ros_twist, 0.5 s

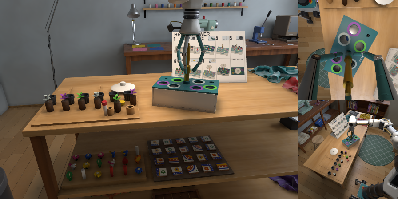R 548 -557 156, 0 1 -100, 86 -51 -1, 41, tips 0 -27 199, 23 13 199, -23 14 200. Base. Camera -301 -303 408, 91 -9 -41, -11 -99 -2

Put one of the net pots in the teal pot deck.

twist: {linear: {x: 0.114, y: 0.066, z: 0.040}, angular: {x: -0.01, y: -0.01, z: 0.02}}
gripper: {position: 0.056}
thumb: {thumb_x: 0.000, thumb_y: -0.006, thumb_z: 0.000}
index: {index_x: 0.006, index_y: 0.002, index_z: 0.000}
middle: {middle_x: -0.006, middle_y: 0.002, middle_z: 0.000}
cmd_vel: {linear: {x: 0.000, y: 0.000}, angular: {z: 0.000}}
